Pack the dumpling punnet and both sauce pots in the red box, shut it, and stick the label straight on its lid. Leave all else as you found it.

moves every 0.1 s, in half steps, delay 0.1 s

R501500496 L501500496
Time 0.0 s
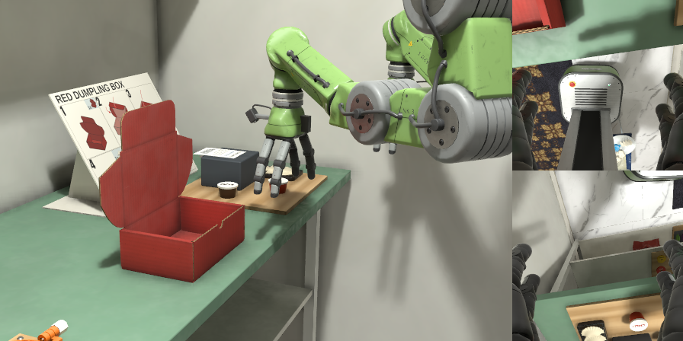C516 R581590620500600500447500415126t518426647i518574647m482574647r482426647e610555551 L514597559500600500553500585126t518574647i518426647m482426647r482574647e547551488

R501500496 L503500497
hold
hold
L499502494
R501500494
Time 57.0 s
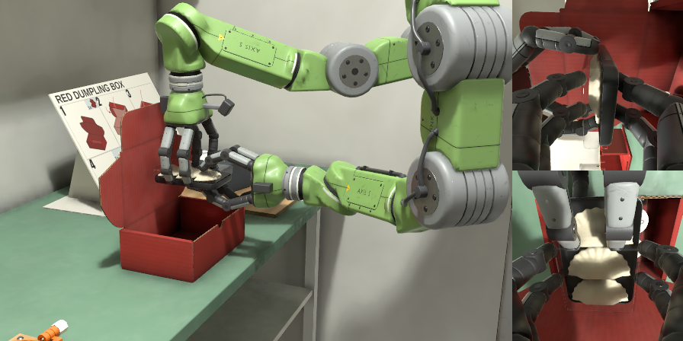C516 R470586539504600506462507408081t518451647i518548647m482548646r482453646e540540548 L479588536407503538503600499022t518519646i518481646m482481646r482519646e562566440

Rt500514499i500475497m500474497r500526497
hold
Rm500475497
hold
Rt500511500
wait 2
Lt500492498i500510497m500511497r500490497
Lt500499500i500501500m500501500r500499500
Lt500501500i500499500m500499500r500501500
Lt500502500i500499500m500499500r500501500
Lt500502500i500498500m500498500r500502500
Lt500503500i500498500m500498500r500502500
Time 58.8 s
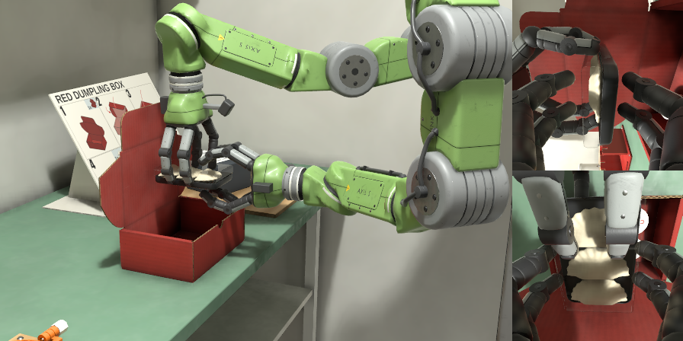C516 R470586539504600506462507408077t518452647i518545647m482546646r482453646e540540548 L479588536407503538503600499047t518532647i518469647m482469647r482531646e562566440

hold
L512502492
L531500482
L549500476
L557500474
L555500476
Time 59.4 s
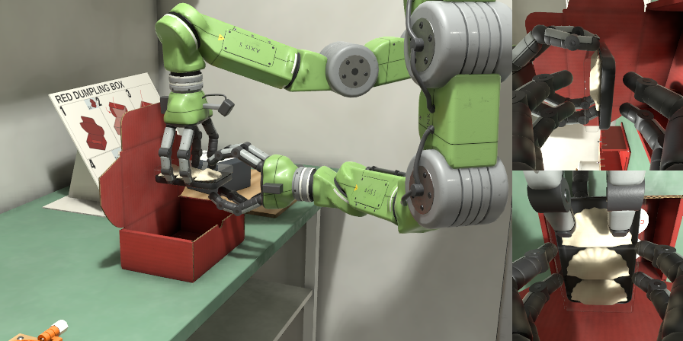C516 R470586539504600506462507408077t518452647i518545647m482546646r482453646e540540548 L484588533407503538503600499049t518532647i518467646m482467647r482533646e560564435

L546502478
L530502484
L514502493
hold
hold
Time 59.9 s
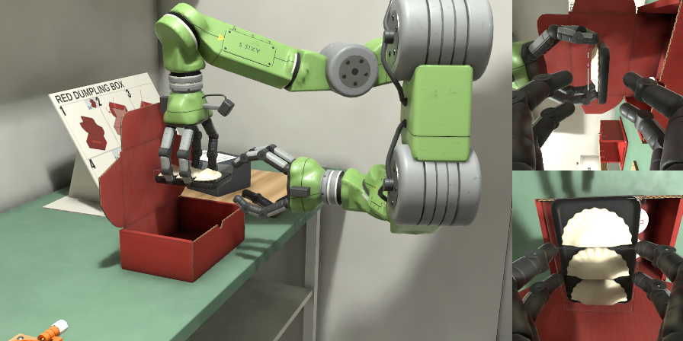C516 R470586539504600506462507408077t518452647i518545647m482546646r482453646e540540548 L494588529407503538503600499049t518532647i518467646m482467647r482533646e551562430

hold
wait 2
L503500497
hold
hold
L501502496
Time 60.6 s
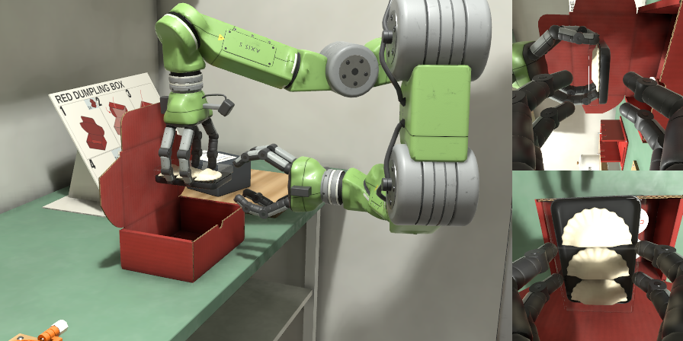C516 R470586539504600506462507408077t518452647i518545647m482546646r482453646e540540548 L495587529407503538503600499049t518532647i518467646m482467647r482533646e551562430

hold
L501502494502500498500t500497500i500503500m500503500r500498500
L499500487510494492500t500495500i500505500m500505500r500495500
L498498481519488482500t500495500
L498496475529484474500t500495500i500505500m500505500r500495500
L497496469536480467500t500495500i500505500m500505500r500495500
L496494464539476464500t500496500i500505500m500505500r500495500
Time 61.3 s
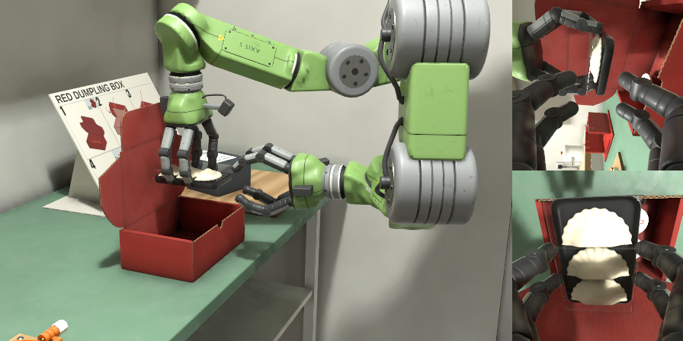C516 R470586539504600506462507408077t518452647i518545647m482546646r482453646e540540548 L494587526406510532514598512039t518527647i518472646m482472647r482528646e550561429

R498504498 L496494462540476462500i500503499m500503499
R495522503 L496494462540476462500t500493498i500510497m500510497r500490497
R491544510502502500500 L494494462540474462500t500498500i500502500m500502500r500498500
R490558516 L492494463539474464500t500501500i500499501m500499501r500501500
R490564516502502502500 L492494465539474464500r500504502
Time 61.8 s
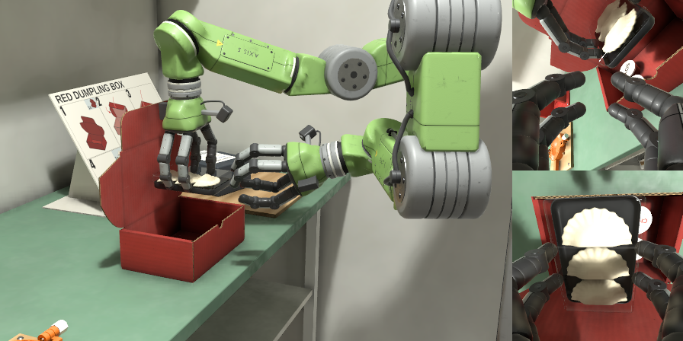C516 R469590540504600506462507408077t518452647i518545647m482546646r482453646e540543549 L493586517408534519539577550023t518520646i518481645m482481645r482519645e553558425

R493566513 L488494464539472466500
R498570508 L483494465538468468500
R501568504 L479494468535464471500
R503568503 L476492470533462473500
R503560503 L472492469533460473500
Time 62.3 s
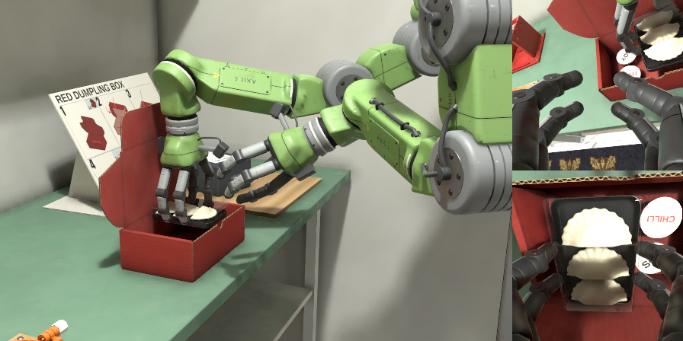C516 R467608544504600507461508408077t518452647i518545647m482546646r482453646e540550550 L490584508418556510538541583030t518523646i518477646m482477646r482523647e566556426

R502550502 L472492469533460473500
R500540500 L472494471533458473500
R502532498 L472494469533458473500
R502520498 L470492469533460473500
Rt500509500i500483499m500482499r500519499 L473492467533460473500
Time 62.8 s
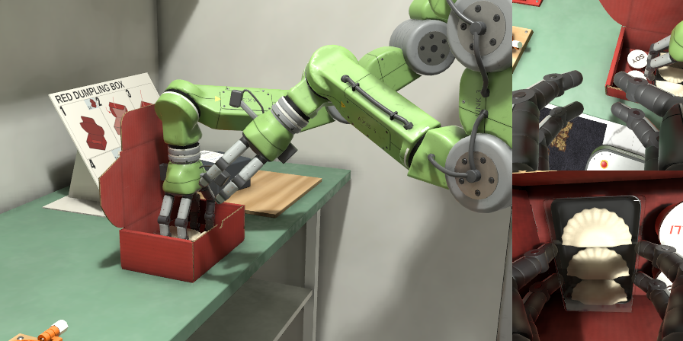C516 R468620545504600507461508408077t518452647i518545647m482546646r482453646e541553551 L483582502432573502510506599030t518523646i518477646m482477646r482523647e574560442

Rt500503500i500494500m500494500r500507500 L473494467533458473500
Rt500499500i500501500m500501500r500499500 L471494467531458470500
Rt500499500i500501500m500501500r500499500 L466494468530458470500
Rt500498500i500502500m500502500r500498500 L460494468528460467500
Rt500498500i500502500m500502500r500498500 L454494469525460465500
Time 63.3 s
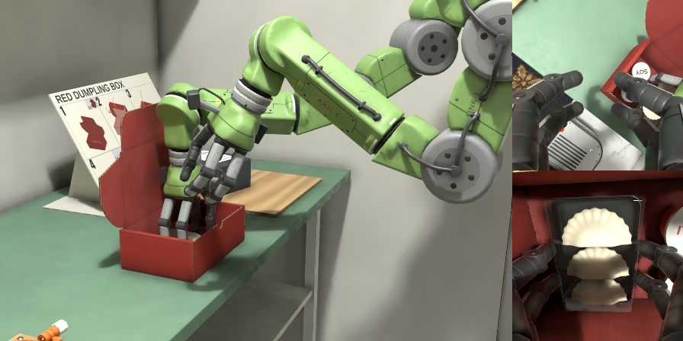C516 R468621545503600507461507408080t518451647i518547647m482548646r482451646e541554551 L476580494452588504471480593030t518523646i518477646m482477646r482523647e567562461

Rt500495500i500507500m500506500r500495500 L448494467521460462500
Rt500496500i500506500 L446494469521460462500
R501502496t500498500r500497500 L444494469522460460500
Re502504509 L444494469520460459500e400430506
L444494469519462461500
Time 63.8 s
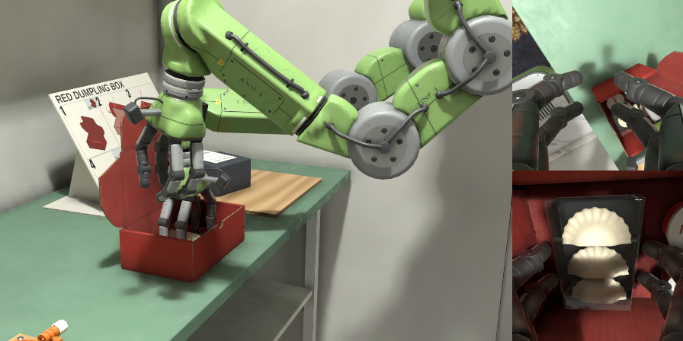C516 R467621545503600507461507408091t518446647i518553647m482553647r482447647e541554551 L461578487485598513429480568030t518523646i518477646m482477646r482523647e536551469

L448496469519462461500
L451498470518464465500
L460498476515472473500
L475500482509480479500
L490500490504490491500
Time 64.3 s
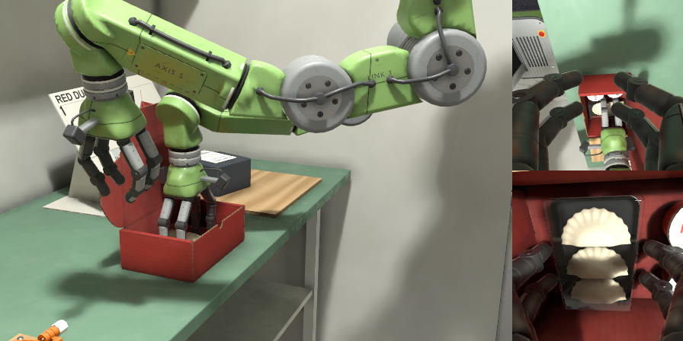C516 R467621545503600507461507408091t518447647i518554647m482553647r482447647e541554551 L449576481510596527409498541030t518523646i518477646m482477646r482523647e516537465

hold
hold
L500502498500500500500
hold
R499490496
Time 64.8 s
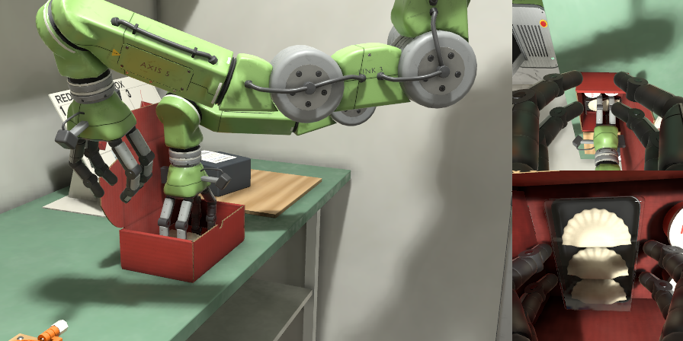C516 R468621545503600507461507408091t518447647i518554647m482554647r482447647e541554551 L448576480512595529408500538030t518523646i518477646m482477646r482523647e515536465

R499468496e500502508 L501502496e506482508
R501446494
R506434493
R513422497500496500500t500508500i500495500m500494500r500506500
R520406501500490502500t500514500i500489500m500489500r500511500
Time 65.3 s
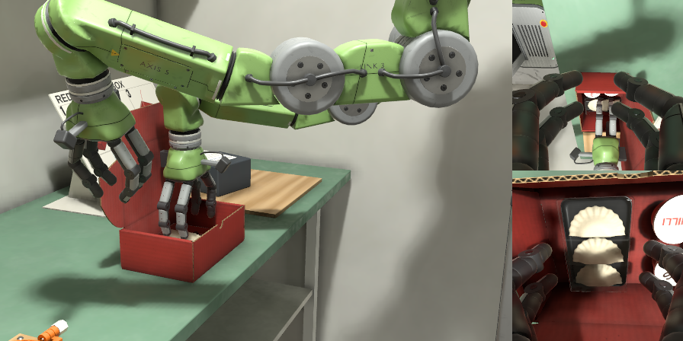C516 R468611544503600507461507408091t518447647i518554647m482554647r482447647e542553550 L448576480512595529408500538030t518523646i518477646m482477646r482523647e516534465

R525408514497476503500i500488500m500488500r500512500
R524428530494460507500i500488500m500488500r500512500
R521448542494448509500i500488500m500488500r500512500
R518458547493444511500t500502500i500488500m500488500r500512500
R518460547493442511500t500506500i500488500m500488500r500512500
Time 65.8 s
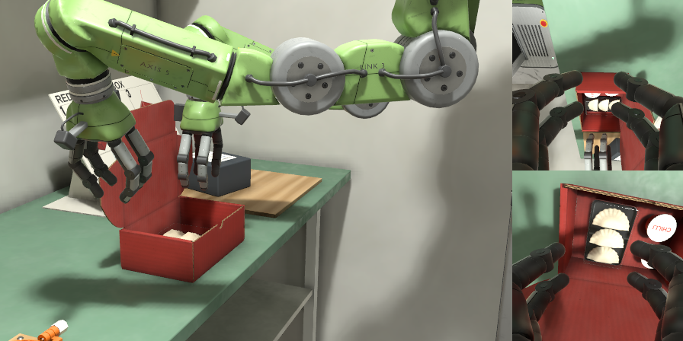C516 R474589551494600501491501400061t518460647i518537647m482537647r482464647e551551555 L448576480512595529408500538030t518523646i518477646m482477646r482523647e516534465

R518460547493442511500t500511500i500488500m500488500r500512500
R518460545493444511500t500512500i500495500m500495500r500505500
R516462545493444511500t500511500i500495500m500495500r500505500
R514462544493444511500t500504499i500493499m500493499r500507499 L498498510
R510462545493444511500t500502500i500497500m500498500r500502500 L493494531502500500500
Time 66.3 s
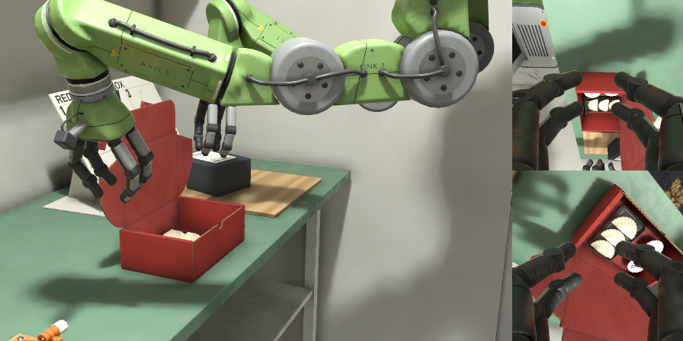C516 R478579563486598490538496407036t518473647i518526647m482525647r482475647e557548561 L448576480512595529408500538030t518523646i518477646m482477646r482523647e516534465

R498468545493444511500t500505499i500494499m500495499r500505499 L486486560504500499500
R480474543493444511500t500502500i500501500m500502500r500498500 L479478583504500499500
R460482538495444511500 L468478593504500499500
R445490533495448511500 L459484589
R443496526493456511500 L459490573
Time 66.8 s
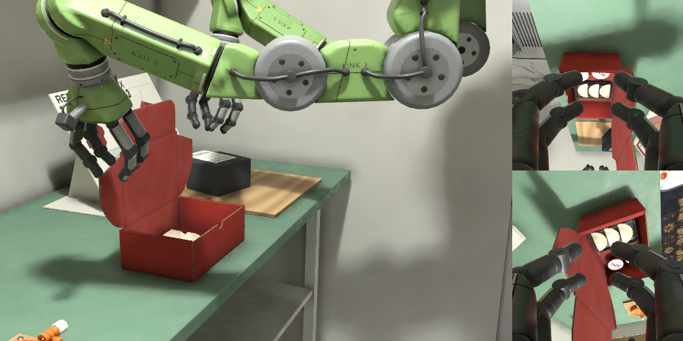C516 R475571574485596476579497438028t518478646i518521646m482522646r482478646e553541568 L444572498513594531408500539030t518523646i518477646m482477646r482523647e509534470

R453498518496466509500 L464496549
R473498510499478506500 L478498526
R492498500 L492498506
R501498496
L503500495
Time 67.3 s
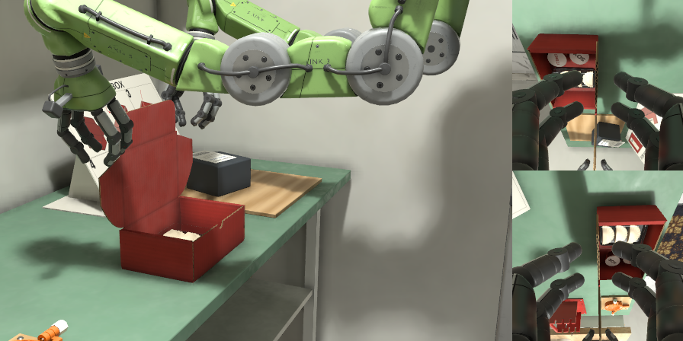C516 R464570579487594468592500462029t518477646i518522646m482523646r482477646e543535573 L436571510513594531408500539030t518523646i518477646m482477646r482523647e501533476

hold
hold
hold
hold
R503502497
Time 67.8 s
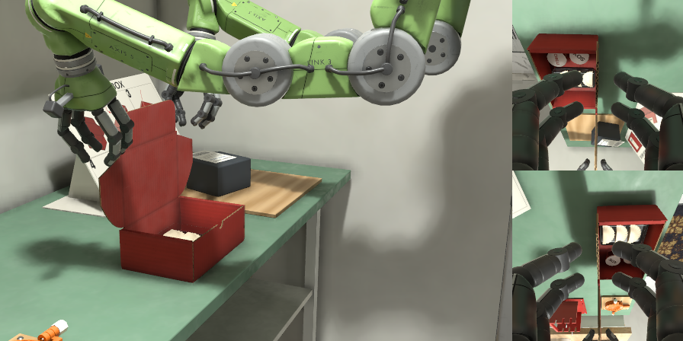C516 R464570579486594469592500461029t518477646i518522646m482523646r482477646e543535573 L436571510513594532408500538030t518523646i518477646m482477646r482523647e501533476

hold
hold
hold
R498518491t500502500i500498500m500498500r500502500 L502518502t500498500i500502500m500503500r500497500
R495534487t500505500i500496500m500493500r500504500 L505534507t500496500i500505500m500505500r500494500
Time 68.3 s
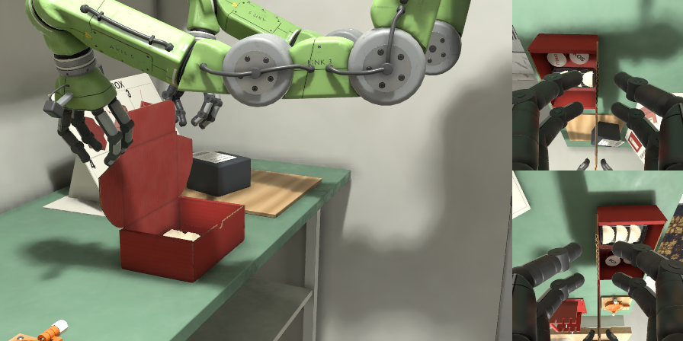C516 R464571579486594469592500461029t518477646i518522646m482523646r482477646e543535573 L436571510513594532408499538030t518523646i518477646m482477646r482523647e501533475

R495540487i500496500m500494500 L506540508
R497536487t500505500i500496500r500504500 L505536505t500496500i500505500m500505500r500494499
R500534490t500505500i500496500m500496500r500504500 L505534505t500496500i500505500m500505500r500495499
R500530490i500496500m500496500r500504500 L503530503t500496500r500496500
R501518494i500496500r500504500 L504518501t500501500i500501500m500501500r500499500
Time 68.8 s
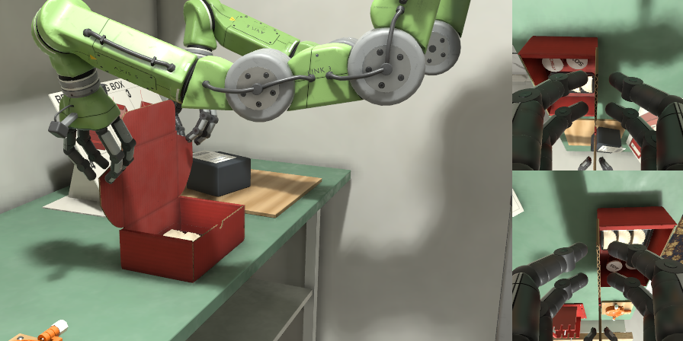C516 R463580577487594469592500461016t518485646i518517646m482516646r482482646e543541572 L437580513513594532408500539017t518517646i518484647m482484647r482515646e502540476

R501506496t500503499i500495499m500496499r500505499 Lt500497499i500506498m500506498r500494498
Rt500501500i500499500m500499500r500501500 Lt500498500i500501500m500501500r500499500
Rt500502499i500497499m500497499r500502499 Li500504499m500504499r500497499
Rt500505498i500493497m500493497r500507497 Lt500495499i500507498m500507498r500493498
Rt500504501i500496501m500497501r500503501 L501502496t500497501i500503501m500503501r500497501
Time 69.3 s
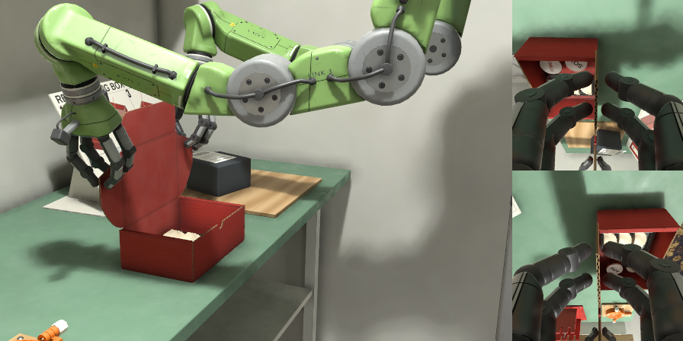C516 R463582576486594469592500461010t518487646i518513646m482513646r482486646e543541572 L437582513513594532408500538011t518514646i518487646m482487646r482512646e503541477

Rt500502501 Lt500497500i500502501m500502501r500498501
Rt500502501i500499502m500500502r500500502 Lt500497501i500502502m500497502r500504502
Rt500504500i500496500m500496500r500504500 Lt500496500i500504500m500497500
Rt500505500i500495500m500495500r500505500 Lt500496500i500505500
Rt500499500i500499500m500495500r500505500 Lt500495500i500501500
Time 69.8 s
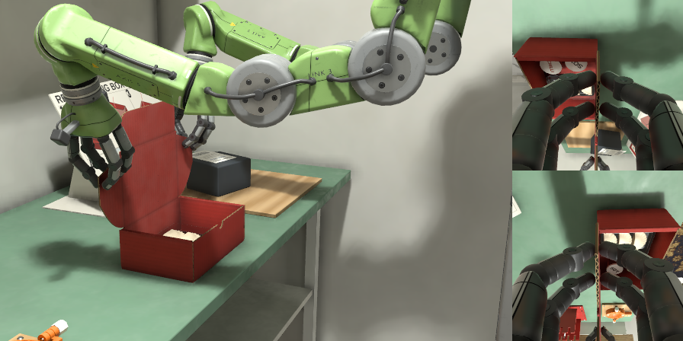C516 R463582576486594469592500461001t518492647i518509647m482509647r482490647e543541572 L437582513513594532408500538002t518509647i518492647m482489647r482511647e503541476

Rt500502499i500496498m500497499r500503499 Lt500497498i500506497m500507498r500493497
Rt500507496i500489494m500491495r500509495 Lt500493496i500513493m500513495r500487494
Rt500512494i500484492m500486492r500514492 Lt500490494i500519490m500518492r500482492
Rt500512494i500483492m500484492r500516492 Li500517491m500514494r500487494
Li500516492m500512495
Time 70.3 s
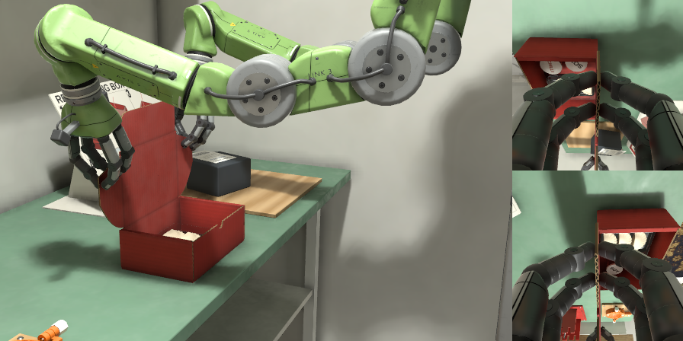C516 R463582576487594469592500461000t518493646i518507646m482507646r482492646e543541572 L437582513513594532408500538000t518507646i518493646m482493645r482507645e503541477

hold
hold
Lm500512494
hold
R503500497 L501498494
R503498497
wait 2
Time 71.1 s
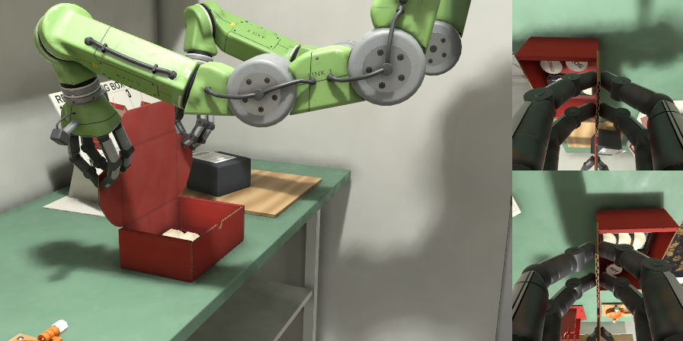C516 R463581576486594469592500461000t518493646i518507646m482507646r482493646e543541572 L437582513513594532408499538000t518507646i518493646m482493645r482507645e503540476

hold
R507502495500514500500 L507502495500486498500
R512502492500530500500 L513502495500472498500
R517502489500544500500 L520502494500458500500
R520500486500552500500 L522500493500448500500
R518500484500556500500 L524500495500444500500
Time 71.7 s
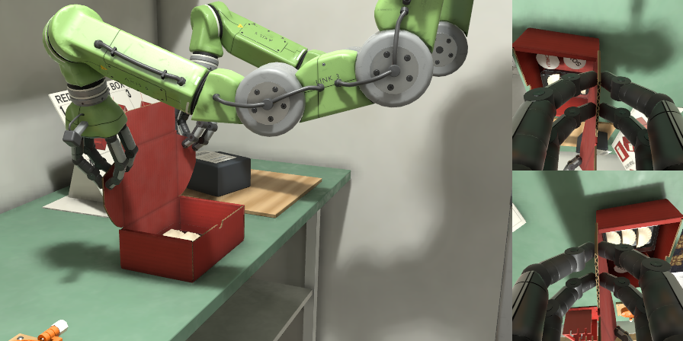C516 R465582575479594473580501441000t518493646i518506646m482507646r482493646e550547569 L439582513505594534401500516000t518508646i518494646m482493645r482507645e510547475

R517502481500558500500 L523500497500442500500
R513502478498558500500i500486493m500484492r500514493 L522502501500442498500
R511502478498558500500 L522502503502442498500
R509502478500558500500 L521502505502442498500i500514493m500514494r500489495
R508502475500558500500 L521502507500442498500
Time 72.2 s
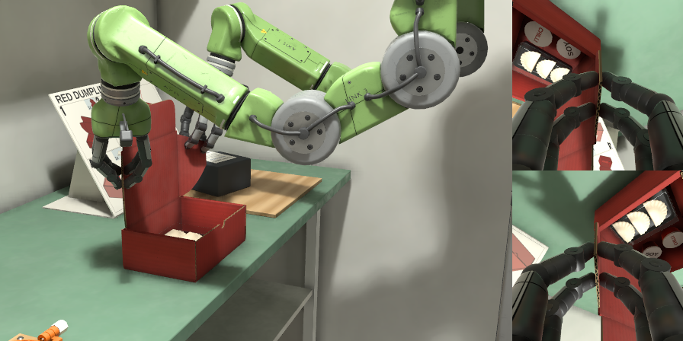C516 R468582572469594485545500411000t518492646i518506646m482507646r482493646e557552565 L444581513489594533405500469000t518508646i518494646m482492645r482507645e519554474

R506500475500558500500 L519502508500442500500
R504500474500558500500 L518502512500442500500
R500502473500558500500 L517500514502442498500
R498502475498558500500 L515502514502442498500
R500502473499558504500 L515504514503442503500
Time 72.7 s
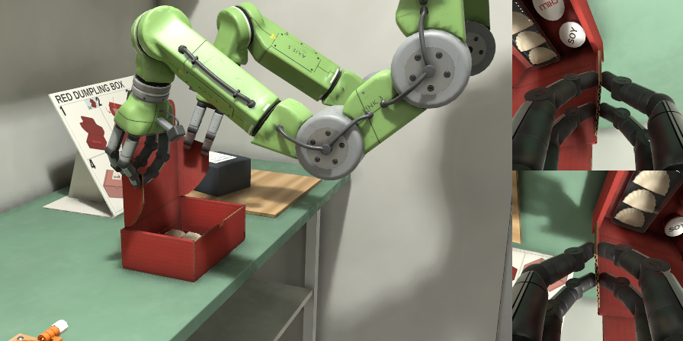C516 R469582567466594503493501400000t518492646i518506646m482507646r482493646e560555560 L448582516474594523433500425000t518508646i518494646m482493645r482507645e528559476

R504506472502554511500 L520506513505444507500
R517514471507544522500 L532512503512456519500
R531522472512530536500 L541522493517470533500
R543532473516516547500 L547532482521484544500
R547540476521506552500 L548540478523494551500
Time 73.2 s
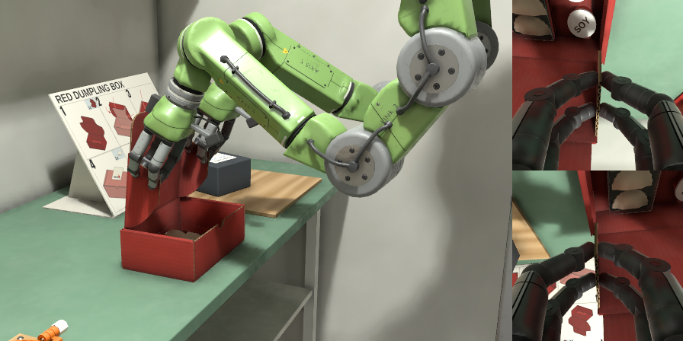C516 R472584561457587522453499412000t518492646i518506646m482507646r482493646e568561555 L454584518454587515470501404000t518508646i518494646m482493645r482507645e542566473

R544546479522502554500 L544548479524500555500
R539552482522500554500 L537552480524500555500
R532554485520498554500 L529556480523500552500
R528554486521498550500 L525554481521500550500
R519546488517498541500 L520546486517502541500
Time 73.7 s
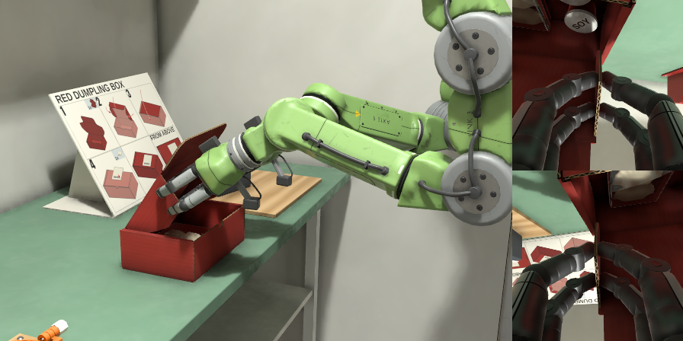C516 R482594557424553538452493413000t518492646i518506646m482507646r482493646e598570563 L463593514420553528472507404000t518508646i518494646m482492646r482506645e577567451

R512534491512498529500 L514536491514504528500
R508520494507498516500 L506522493507502514500
Lt500488495i500513494m500513493
hold
L497504493500500500500
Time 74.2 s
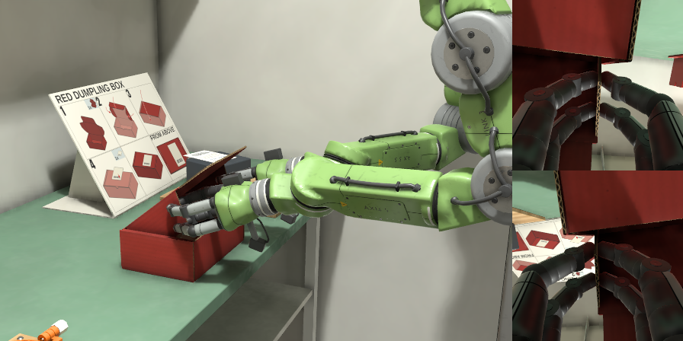C516 R484600555414531541455490411000t518492646i518506646m482507646r482493646e603571567 L467599513411531533469510405000t518508646i518494646m482493645r482507645e583565445

hold
hold
Lt500492496i500511495m500510495r500491496
Lt500497499i500504499m500504499r500497499
Lt500501500i500499500m500499500r500501500
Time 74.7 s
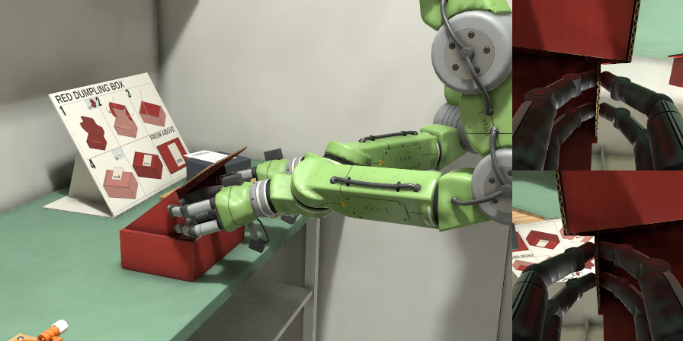C516 R484600556414531541455491411000t518492646i518506646m482507646r482493646e603571567 L467600513411531532469509405000t518508646i518494646m482493645r482507645e583565445

Lt500501500m500499500r500501500
Lt500502500i500498500m500498500r500502500
L497502495i500497500m500498500r500502500
Lt500505499i500492500m500494500r500506500
Lt500508499i500491500m500493500r500509500
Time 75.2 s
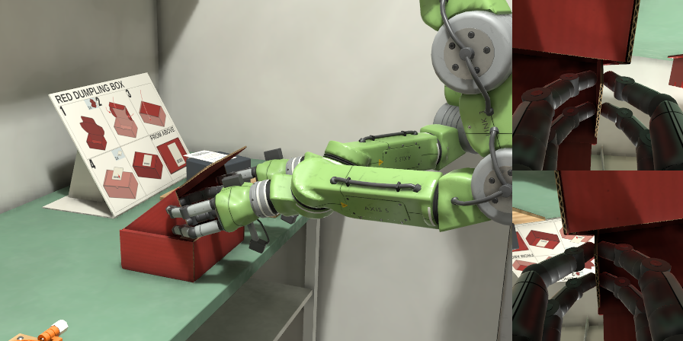C516 R484600556414531541455491411000t518492646i518506646m482507646r482493646e603571567 L467600513411531532469510405005t518512647i518491647m482490646r482510646e583565445

Lt500508499i500492500m500493501r500507501
Lt500506499r500504501
L502500492t500501500
L518490486t500498500
L537480480t500502501i500495500m500494500r500505500
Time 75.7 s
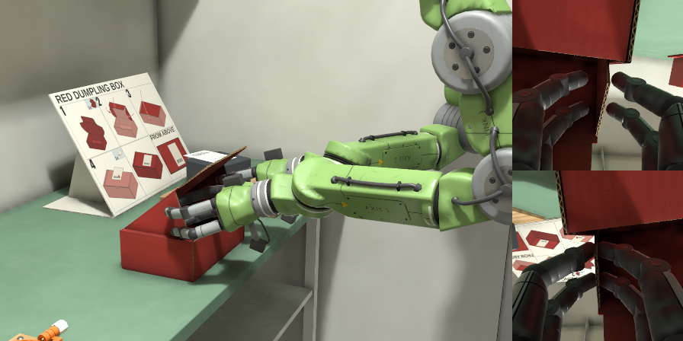C516 R484600556414531541455491411000t518492646i518506646m482507646r482493646e603571567 L468599513411531532469509405022t518520646i518482647m482483647r482518646e583565444

L551472475498500500500t500509501i500489500m500488500r500511500
L551470473493502503500t500515500i500484500m500484500r500516500
L542470477477508511500t500516500i500483500m500483500r500517500
L531474482461514518500t500511500
L526476485450516521500t500506500i500493500r500507500
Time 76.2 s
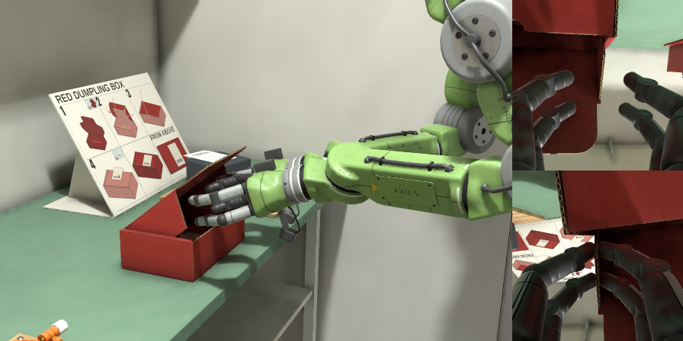C516 R484600555414531541455491411000t518492646i518506646m482507646r482493646e603571567 L480592508411531532465497406053t518535647i518466647m482466647r482534647e587557431

L524476487448518523500
Ri500487494m500483491 L521474490448518523500m500498500
L518472494448518523500m500499500
L511466505448518523500
L505462515446518522500
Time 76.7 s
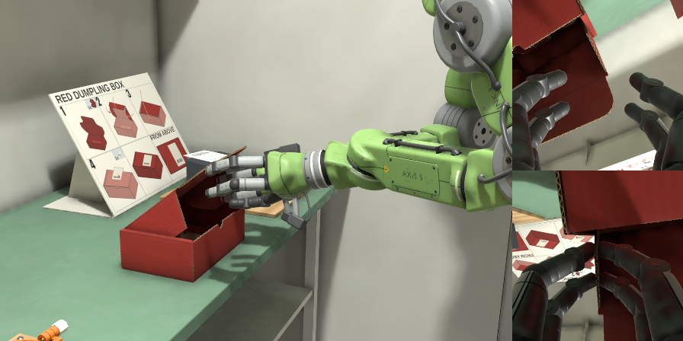C516 R484600555414531541455491411000t518492646i518506646m482507646r482493646e603571567 L487584507410528533457448427062t518539647i518461647m482461647r482539647e580552418

L495456530446518522500
L489452539448518521500
L486446542448518521500
L486446544448518523500
L486446544448518523500
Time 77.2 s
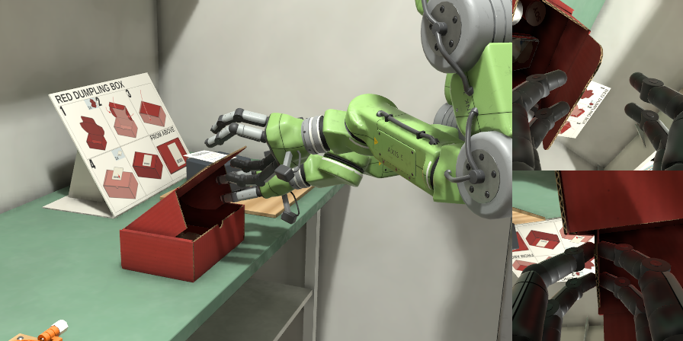C516 R484600555414531541455491411000t518492646i518506646m482507646r482493646e603571567 L486571517410527535462413469062t518539647i518461647m482461647r482539647e571555420

Rt500509497i500490496m500487494r500511495 L486450542448518521500
Rt500503499i500497499m500496498r500504499 L486464536457516519500
Rt500499500i500501500m500501500r500499500 L486482525468512513500
Ri500501500m500501500r500499500 L491506510482508508500
R503500495t500498500i500502500m500501500r500498500 L498522500
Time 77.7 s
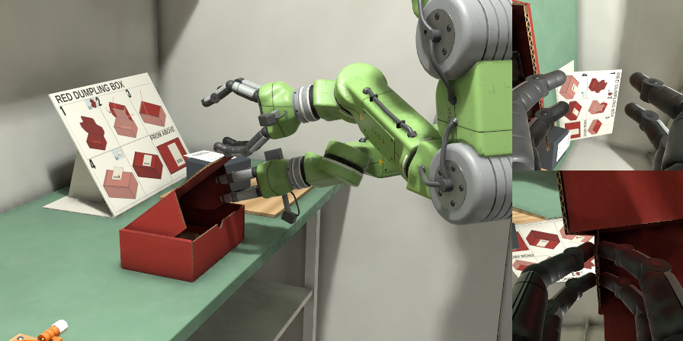C516 R485600556414531541455491411001t518490647i518507647m482509647r482492646e603571567 L483562528411526537475403509062t518539647i518461647m482461647r482539647e566561431

R517490488t500498500i500502500m500502500r500498500 L499522494
R536480479t500495500i500507500m500506500r500494500
R548472478498498500500t500492499i500509500m500508500r500492500
R548472486497498495500t500492499i500508500m500507500 Lm500499500
R537482527490496479500t500496500
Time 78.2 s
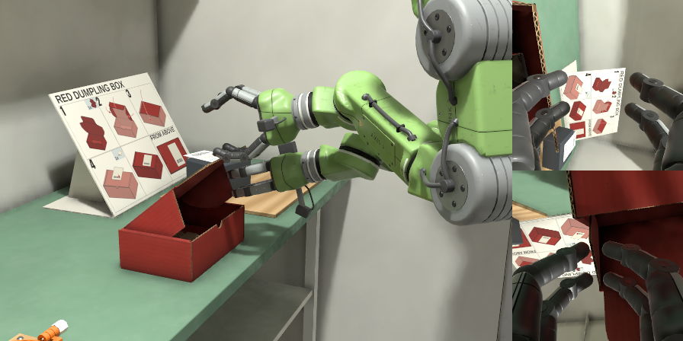C516 R492595552414532539456490411015t518483647i518514646m482515647r482485646e606569571 L483564527411526537476403510061t518539647i518462647m482462646r482539647e566561431

R522492567481492465500t501500500 Li500498500
R508496588475490457500t500502500i500501500r500499500 Lm500498500
R496498587473488457500t500499500i500503500m500503500r500497500
R468502575473488457500t500492500i500509500m500509500r500491500
R439506560473486455500t500487500i500514500m500514500r500486500 Li500498500
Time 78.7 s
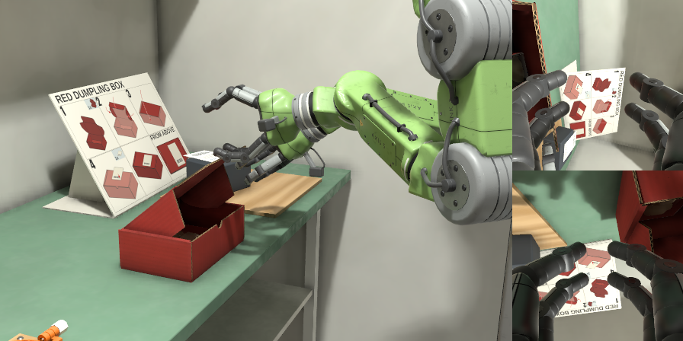C516 R496595571428565523459487410022t518481646i518519647m482519647r482481647e617565564 L484564528411526537476403510061t518539647i518462647m482461646r482539647e566561431

R410512545472486452500t500488500i500513500m500513500r500487500
R393516537470486452500
R386518531472488452500
R387518525474488453500
R394520496477488458500 Li500498500
